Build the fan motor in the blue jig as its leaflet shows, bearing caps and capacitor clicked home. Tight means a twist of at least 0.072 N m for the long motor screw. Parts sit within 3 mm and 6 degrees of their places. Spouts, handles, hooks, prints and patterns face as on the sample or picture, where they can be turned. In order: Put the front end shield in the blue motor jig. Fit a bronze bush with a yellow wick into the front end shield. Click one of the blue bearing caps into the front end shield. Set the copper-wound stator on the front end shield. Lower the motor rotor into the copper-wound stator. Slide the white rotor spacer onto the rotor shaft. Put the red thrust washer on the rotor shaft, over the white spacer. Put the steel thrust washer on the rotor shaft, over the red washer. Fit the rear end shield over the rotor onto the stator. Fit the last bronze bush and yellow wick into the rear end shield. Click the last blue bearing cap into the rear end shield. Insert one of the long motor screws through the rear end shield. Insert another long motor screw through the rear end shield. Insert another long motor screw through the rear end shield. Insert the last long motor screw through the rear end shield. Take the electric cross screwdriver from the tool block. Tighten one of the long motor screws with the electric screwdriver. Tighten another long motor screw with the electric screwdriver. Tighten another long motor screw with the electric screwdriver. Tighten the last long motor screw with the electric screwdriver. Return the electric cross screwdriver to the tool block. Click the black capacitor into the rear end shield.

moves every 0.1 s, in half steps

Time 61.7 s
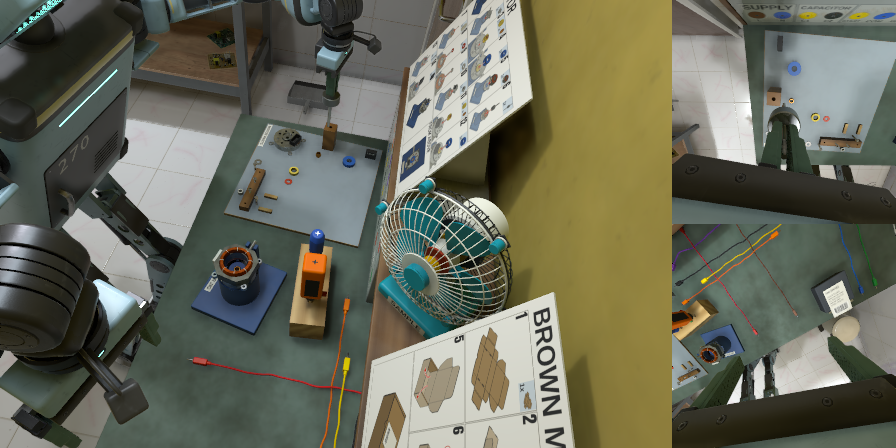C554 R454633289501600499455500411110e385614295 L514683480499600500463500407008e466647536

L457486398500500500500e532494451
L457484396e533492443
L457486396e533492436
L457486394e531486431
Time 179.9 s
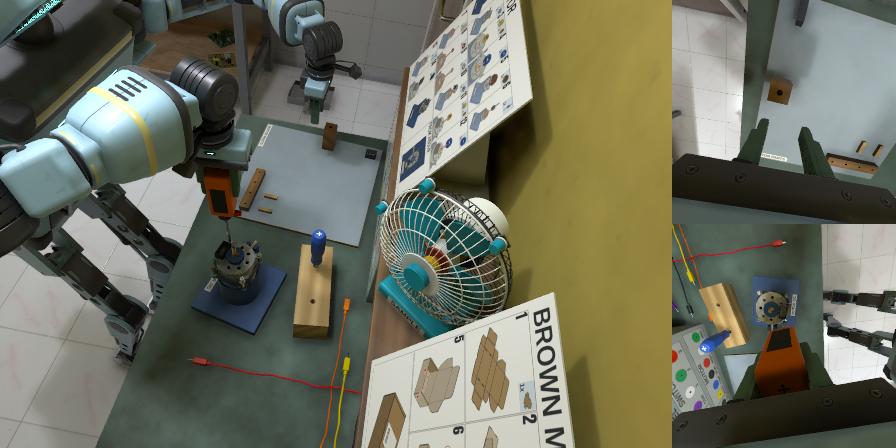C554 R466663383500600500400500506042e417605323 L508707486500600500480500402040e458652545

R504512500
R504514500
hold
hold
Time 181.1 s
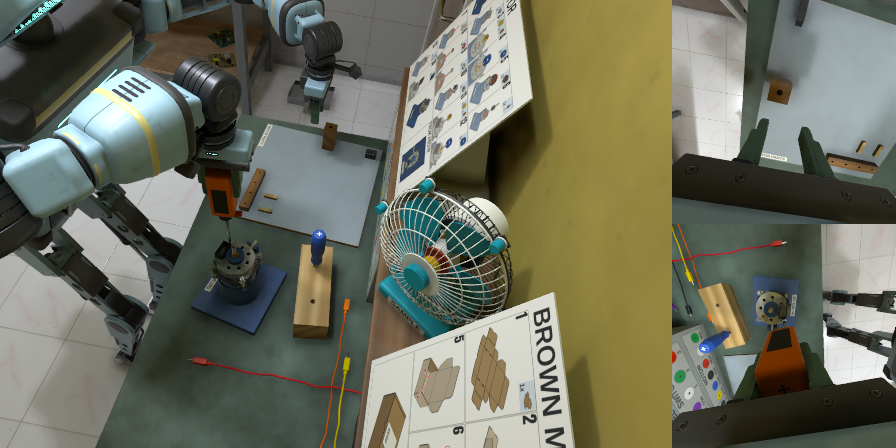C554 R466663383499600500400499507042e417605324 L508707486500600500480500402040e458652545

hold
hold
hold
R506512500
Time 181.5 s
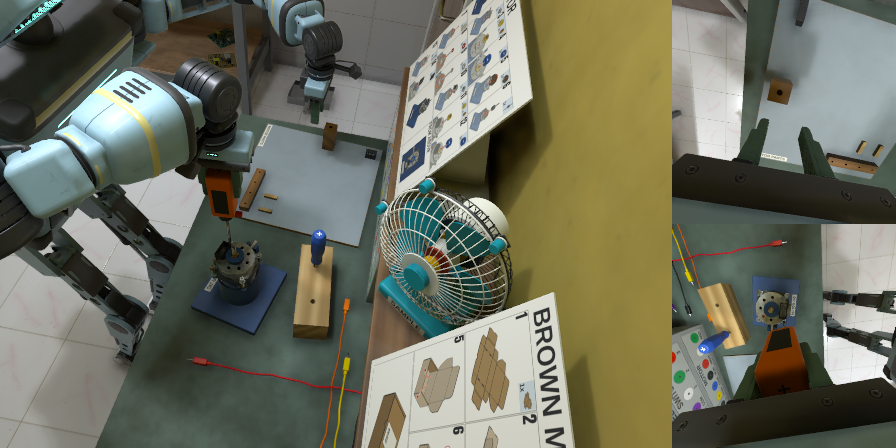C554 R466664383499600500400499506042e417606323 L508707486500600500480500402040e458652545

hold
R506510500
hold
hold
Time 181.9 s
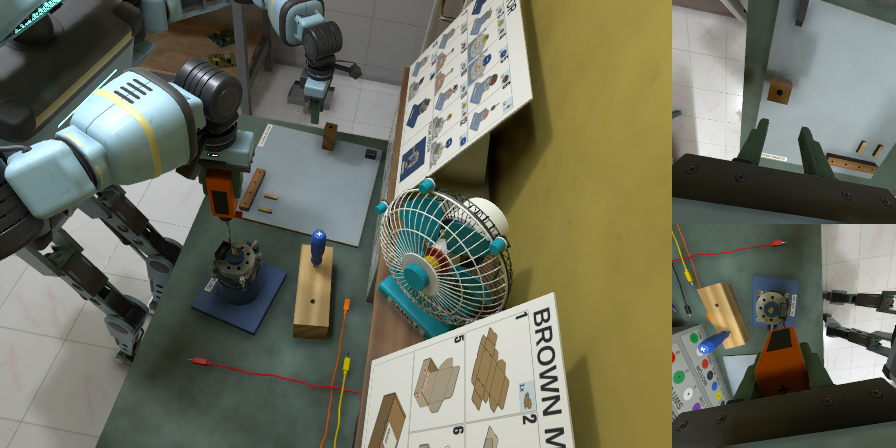C554 R466664383499600500400499506042e417606323 L508707486500600500480500402040e458652545

hold
R506512502
hold
hold
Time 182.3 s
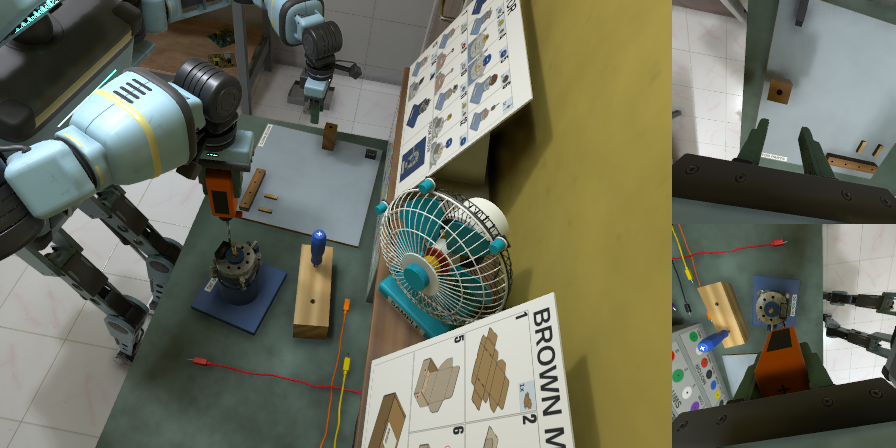C554 R466664383499600500400499505042e417606324 L508707486500600500480500402040e458652545

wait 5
R506514500
hold
hold
R506506500502498496500
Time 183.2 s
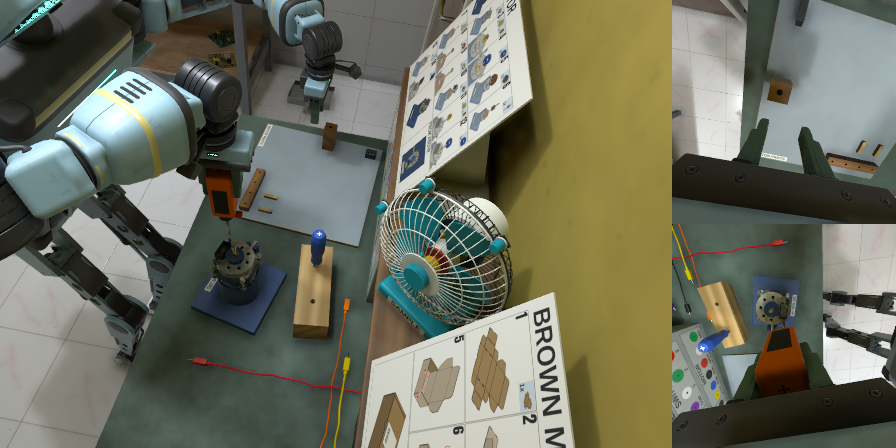C554 R466664383499600500400499505042e418606324 L508707486500600500480500402040e458652545

R506496500502494496500
R506482500
R502462496
R491444480500502496500
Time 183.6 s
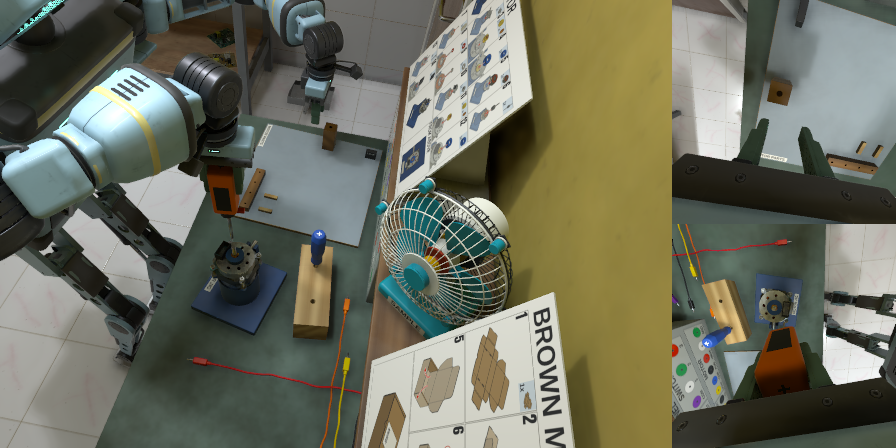C554 R467660382501600500400501502042e416605323 L508707486500600500480500402040e458652545

R478440457e461476478
R469468436500504500500
R465508430500504502500
R474534449500504502500
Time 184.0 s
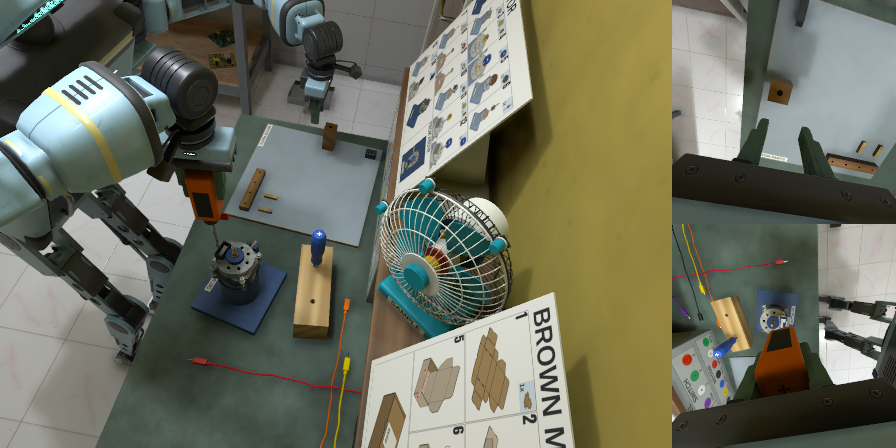C554 R461654370501600500400501505042e407604314 L508707486500600500480500402040e458652545

R489544477
R496534494
R500520500
hold
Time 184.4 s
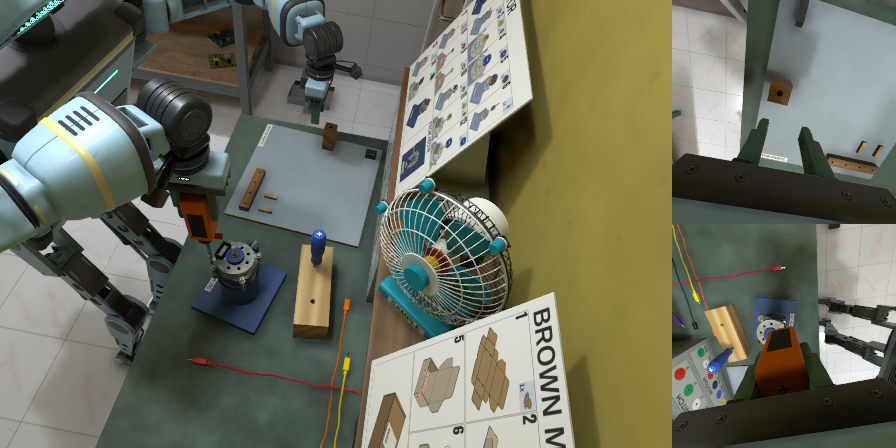C554 R459661367501600500400501506042e406607311 L508707486500600500480500402040e458652545

R500502500
R500500500
hold
hold
R500504500
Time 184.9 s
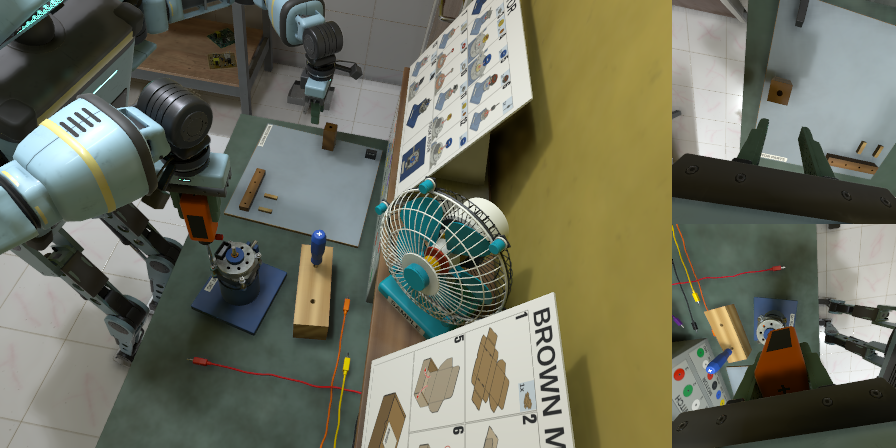C554 R459661367501600500400501506042e406607311 L508707486500600500480500402040e458652545

R498506500
R498510500
R500510500
R500512500e500498502
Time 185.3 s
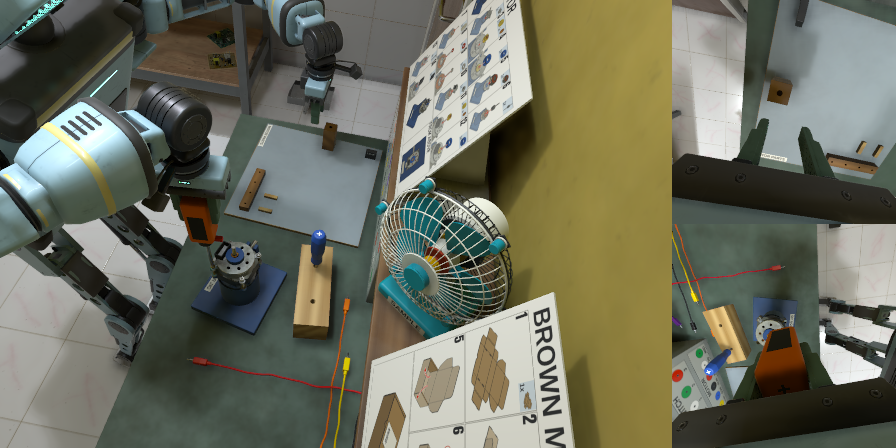C554 R459663367501600500400501506042e406608310 L508707486500600500480500402040e458652545

R500514500
R500516500
hold
hold
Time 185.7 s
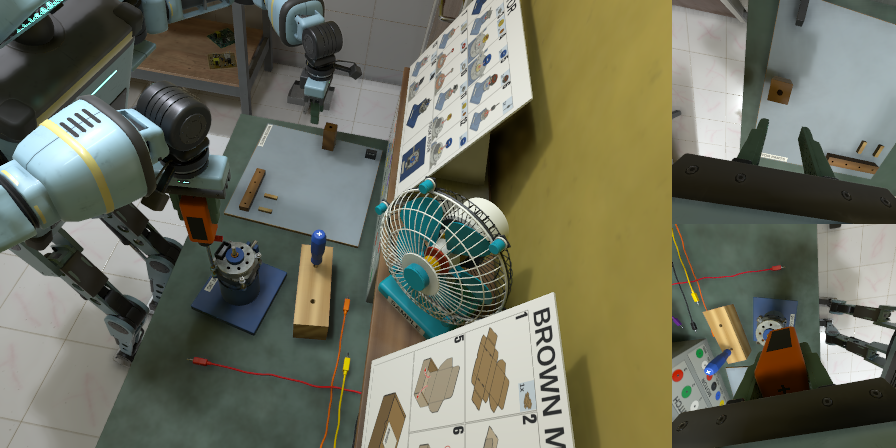C554 R459663367501600500400501506042e406607311 L508707486500600500480500402040e458652545

R502516498
hold
hold
R502514498
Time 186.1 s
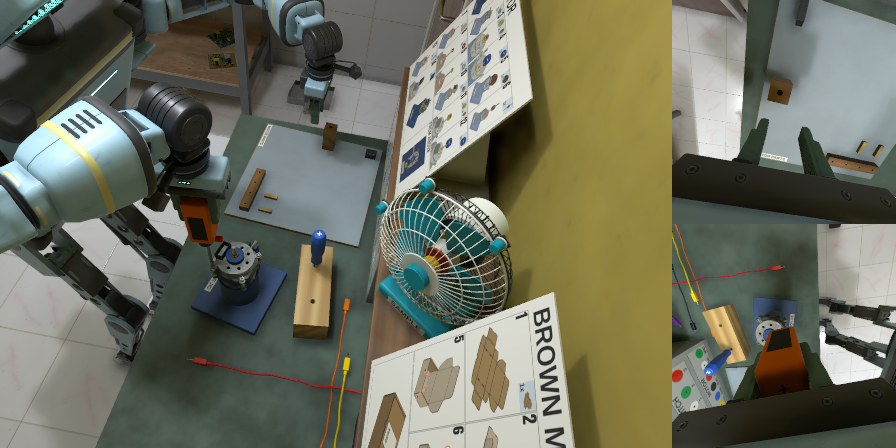C554 R459663367501600500400501506042e406607311 L508707486500600500480500402040e458652545

hold
R500512496
R500512496
hold
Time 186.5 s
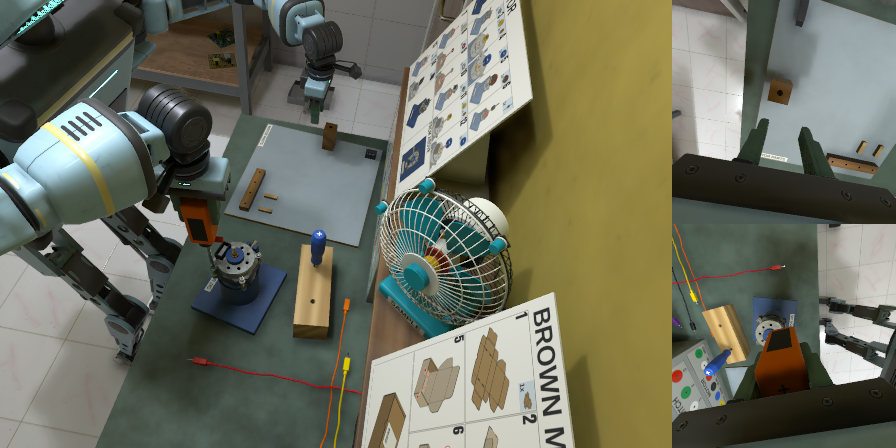C554 R459663367501600501400501506042e406608310 L508707486500600500480500402040e458652545

hold
hold
hold
hold
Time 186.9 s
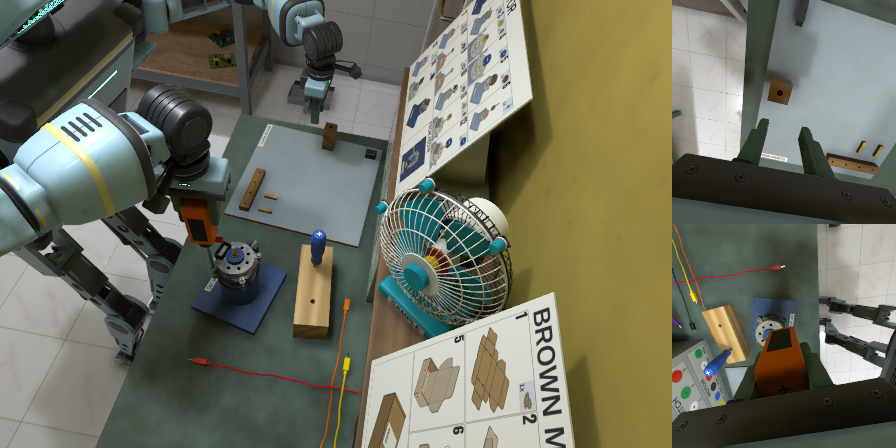C554 R459663367501600501400501506042e406608310 L508707486500600500480500402040e458652545

hold
hold
hold
hold
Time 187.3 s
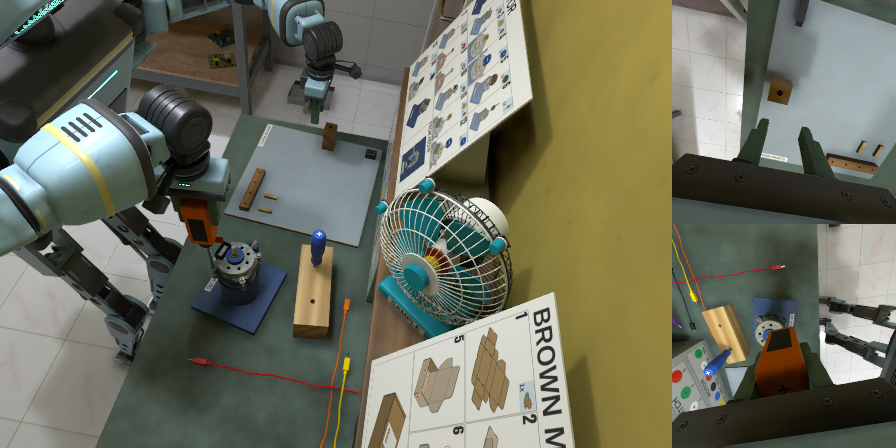C554 R459663367501600501400501506042e406608310 L508707486500600500480500402040e458652545

hold
hold
hold
R502510498
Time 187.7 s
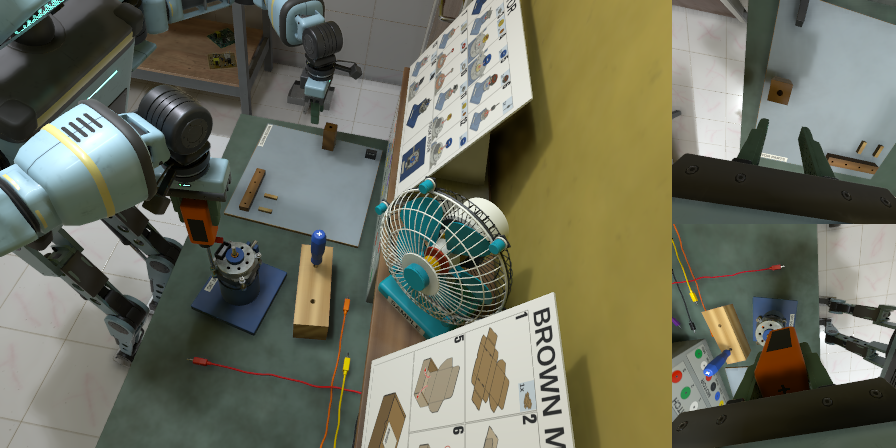C554 R459663367501600501400501506042e406608310 L508707486500600500480500402040e458652545

hold
hold
R500510498
hold
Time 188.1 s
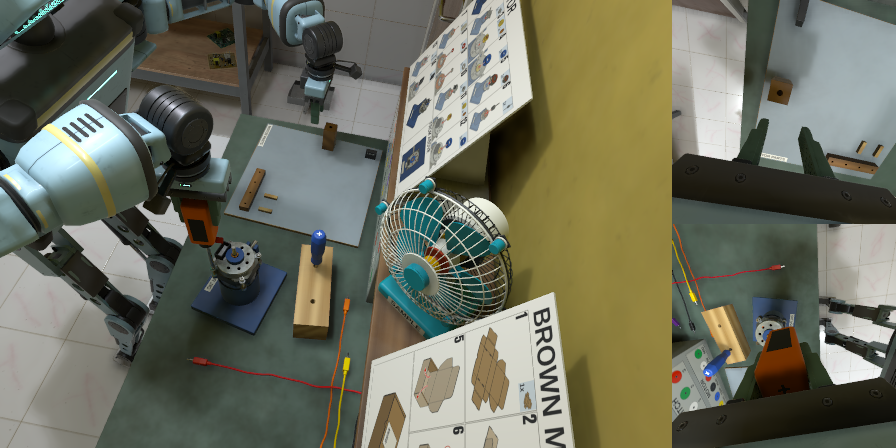C554 R459664367501600501400501506042e406608310 L508707486500600500480500402040e458652545

hold
hold
hold
R502510498
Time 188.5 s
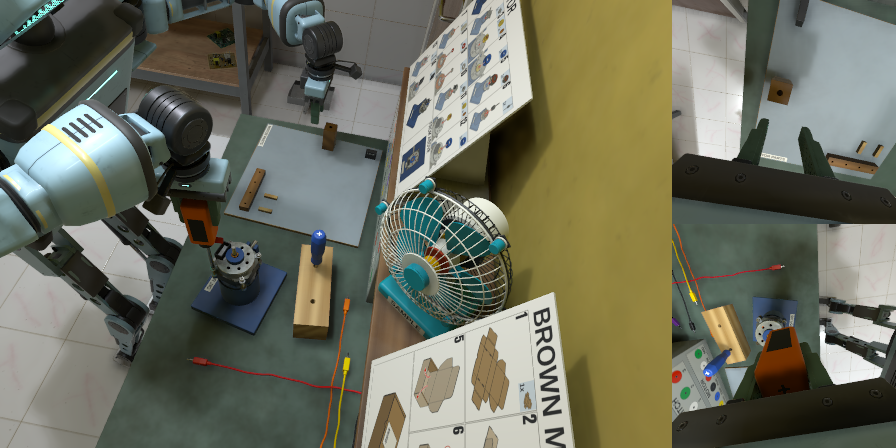C554 R459664367501600501400501506042e406608310 L508707486500600500480500402040e458652545

hold
hold
R500510498
hold
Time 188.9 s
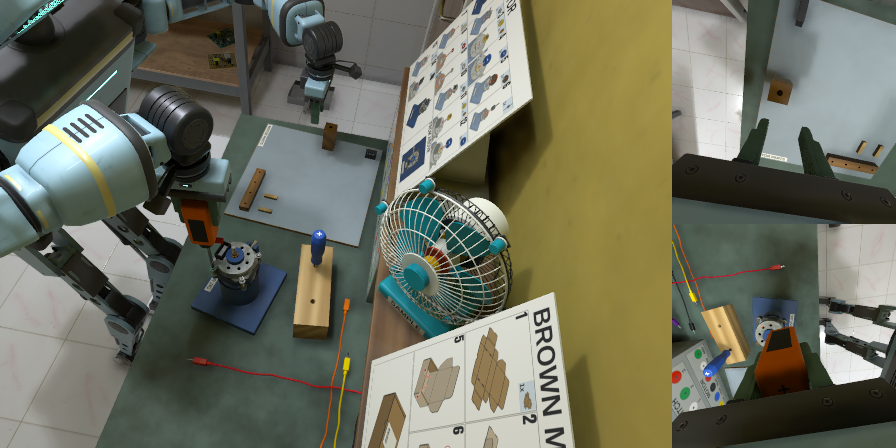C554 R459664367501600501400501506042e406608310 L508707486500600500480500402040e458652545

hold
hold
hold
R502510496498502500500
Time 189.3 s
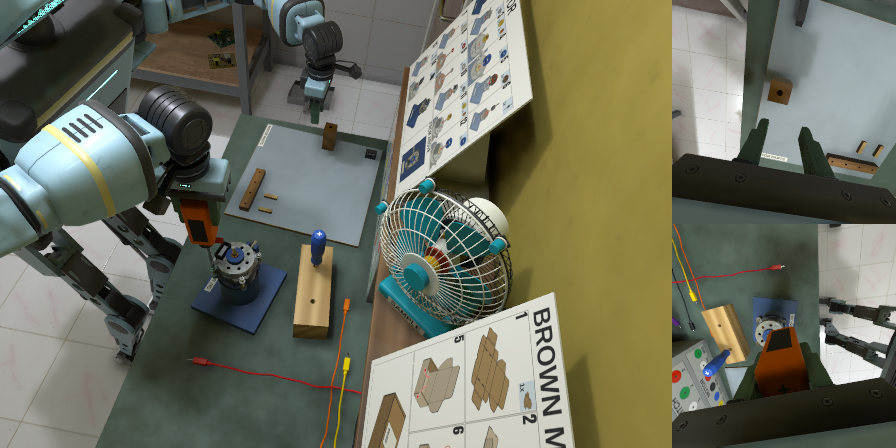C554 R459664367501600501400501505042e406608310 L508707486500600500480500402040e458652545

hold
hold
R502512496
hold
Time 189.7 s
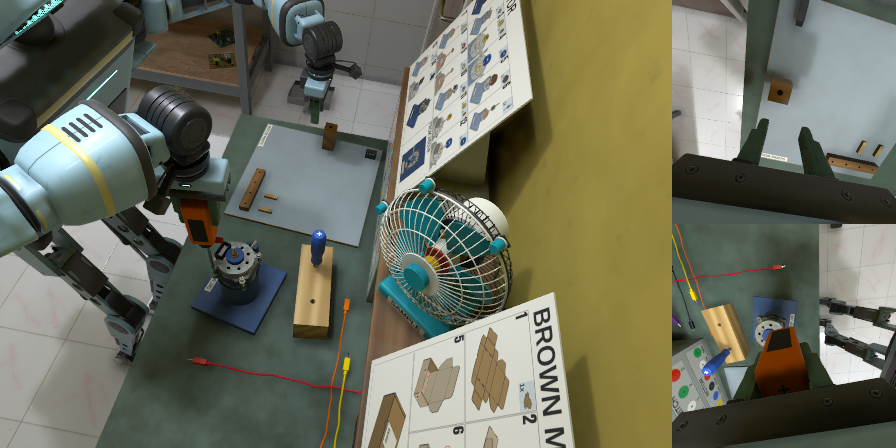C554 R459664367501600501400501504042e406608310 L508707486500600500480500402040e458652545

hold
R502504496498498500500
R502496496498494500500
R504480496
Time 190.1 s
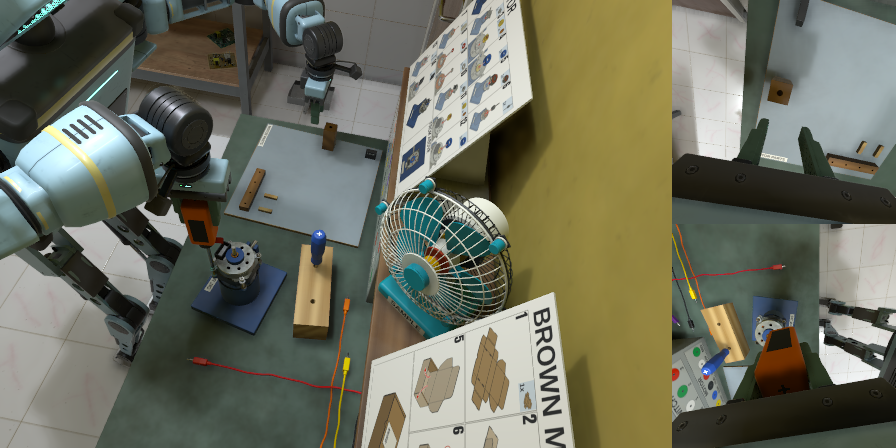C554 R459664367501600501400501503042e406608310 L508707486500600500480500402040e458652545

R514462493498500500500
R543460484498502500500
R569472475500504500500
R567500475500506500500e527504521
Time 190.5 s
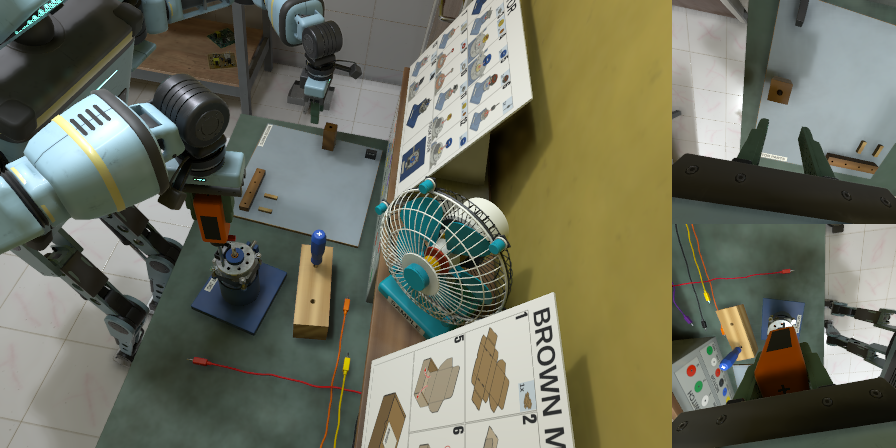C554 R468656364501600500400501504042e409607313 L508707486500600500480500402040e458652545

R547522480
R523524489
R506516498
R500508502500502500500
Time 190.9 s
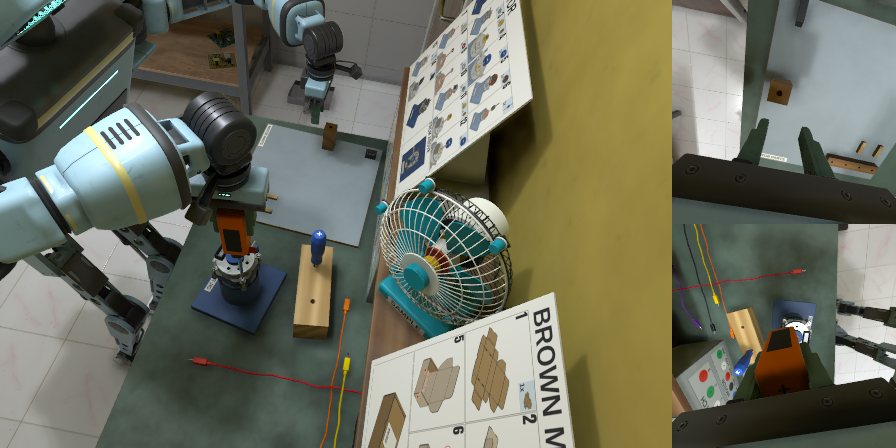C554 R475661361501600500400501506042e412609315 L508707486500600500480500402040e458652545

hold
hold
hold
R500506500
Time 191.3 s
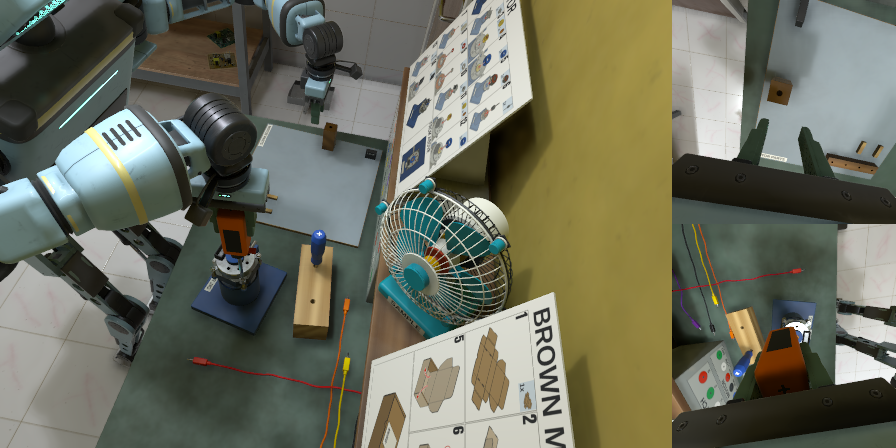C554 R475661361501600500400501507042e412609315 L508707486500600500480500402040e458652545

R500514500
R500516500
R500514500
hold
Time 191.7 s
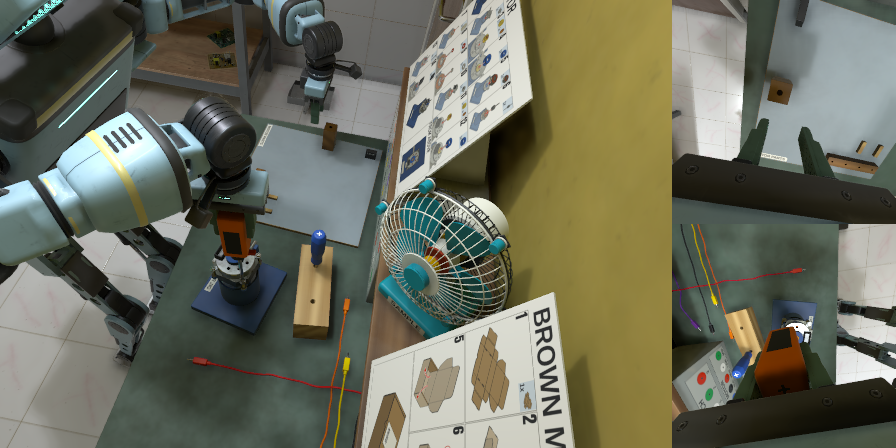C554 R474663361501600500400501507042e413610314 L508707486500600500480500402040e458652545

hold
hold
hold
R500514498
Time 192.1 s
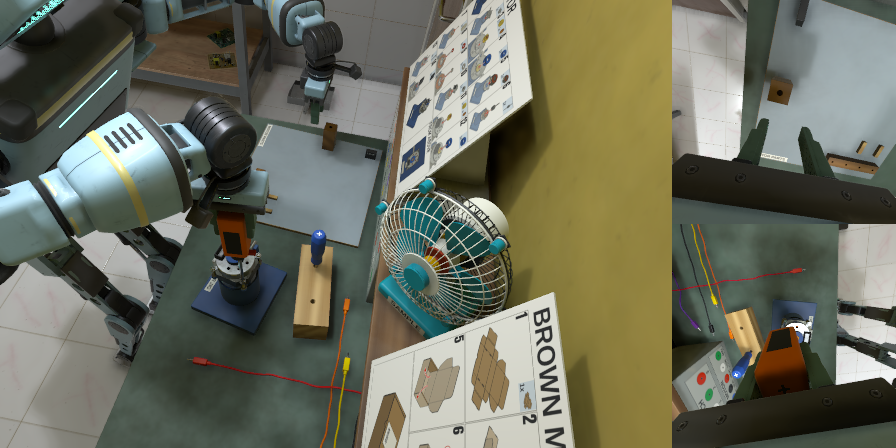C554 R474663361501600500400501507042e413610314 L508707486500600500480500402040e458652545

hold
hold
hold
hold
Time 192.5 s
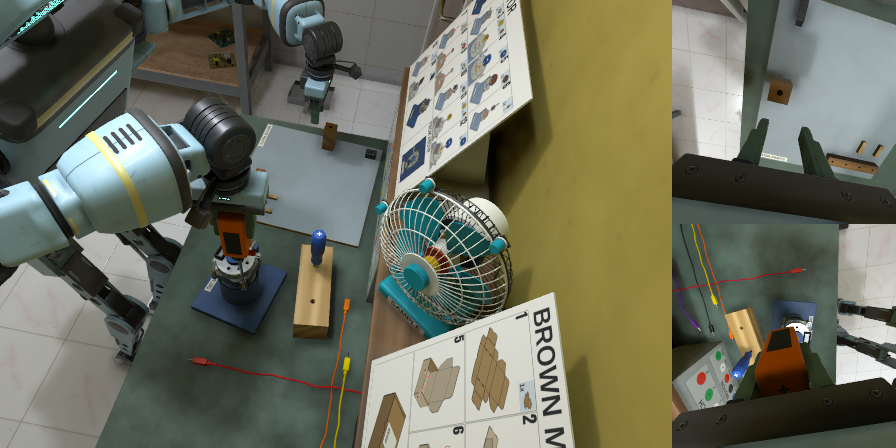C554 R474663361501600500400501507042e412610314 L508707486500600500480500402040e458652545

hold
hold
R502514498
hold
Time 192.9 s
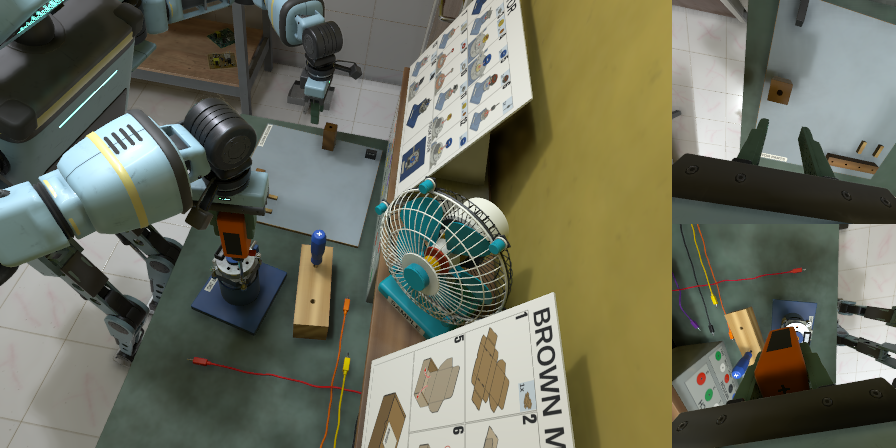C554 R474663361501600500400501507042e413610314 L508707486500600500480500402040e458652545

hold
hold
hold
hold
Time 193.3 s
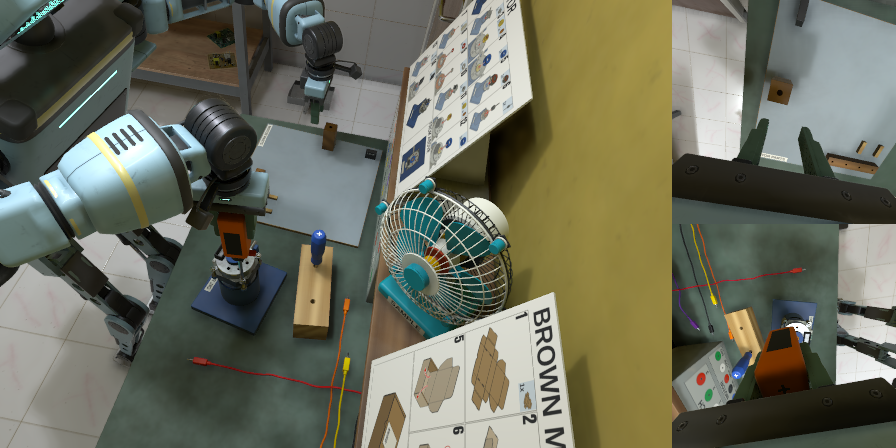C554 R475663361501600500400501507042e413610314 L508707486500600500480500402040e458652545

hold
hold
hold
R500512500
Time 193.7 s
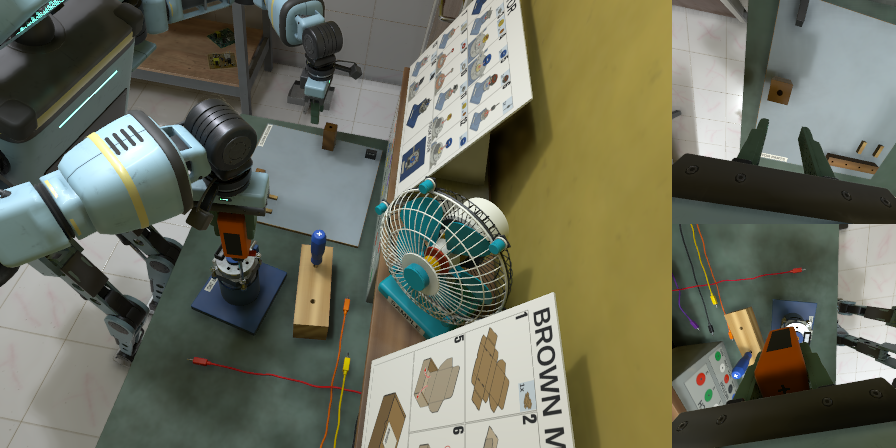C554 R475663361501600500400501507042e413610314 L508707486500600500480500402040e458652545

hold
hold
R500512498
hold
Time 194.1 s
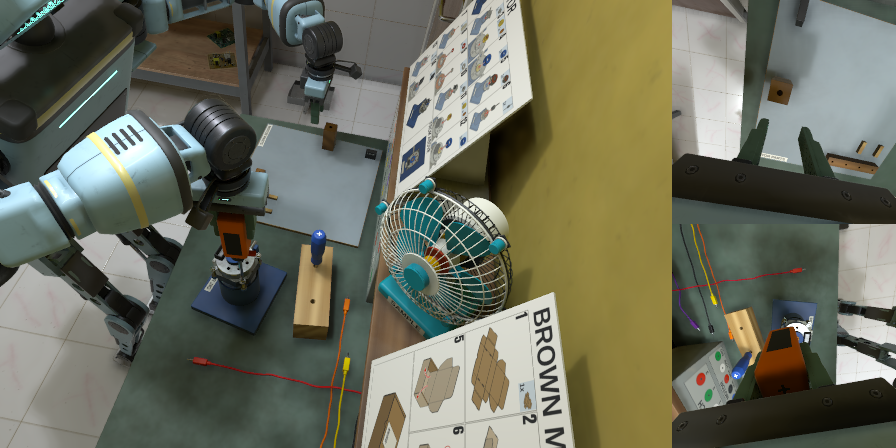C554 R474663361501600500400501507042e413610314 L508707486500600500480500402040e458652545

hold
hold
R502512498
hold
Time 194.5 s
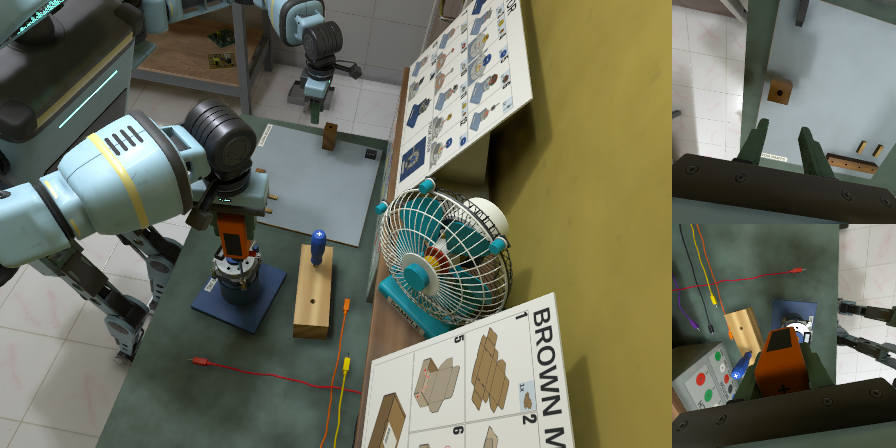C554 R475664361501600500400501507042e413610314 L508707486500600500480500402040e458652545

hold
R500512500
hold
hold
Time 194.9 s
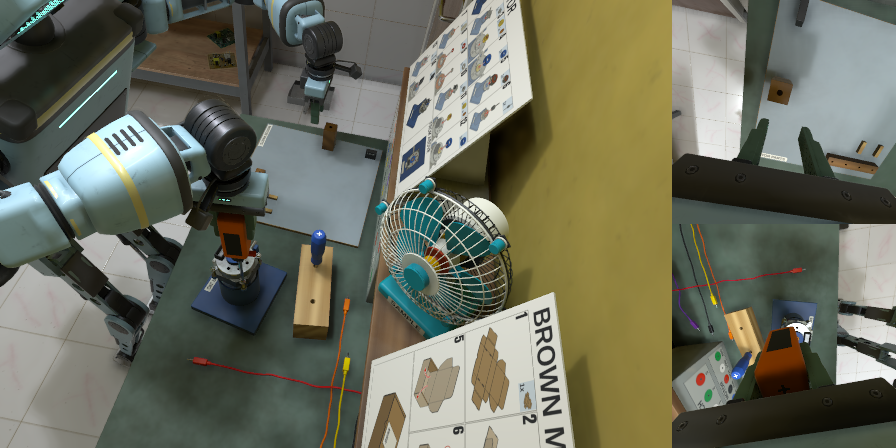C554 R474664361501600500400501507042e413610314 L508707486500600500480500402040e458652545

hold
hold
R500512498
hold
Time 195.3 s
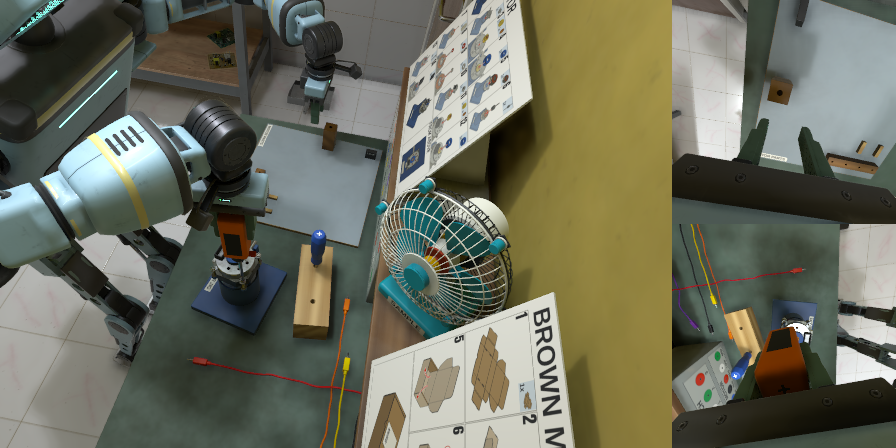C554 R474664361501600500400501506042e413611314 L508707486500600500480500402040e458652545

hold
hold
hold
hold
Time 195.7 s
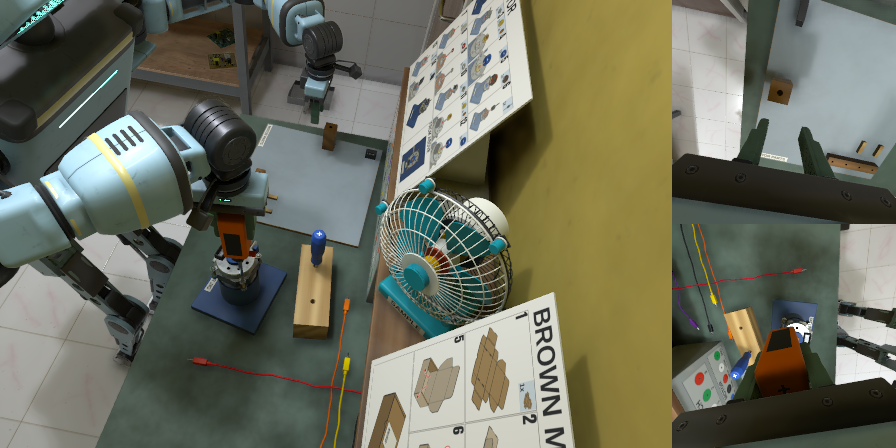C554 R474664361501600500400501505042e413611314 L508707486500600500480500402040e458652545

hold
hold
hold
R502504498500498500500
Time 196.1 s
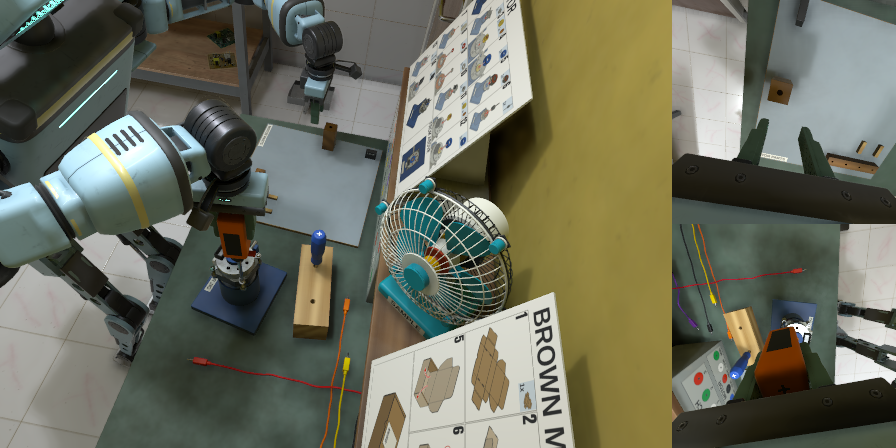C554 R474664361501600500400501505042e413611314 L508707486500600500480500402040e458652545

R504496498500494500500
R514484497
R532476498
R564496499498502498500
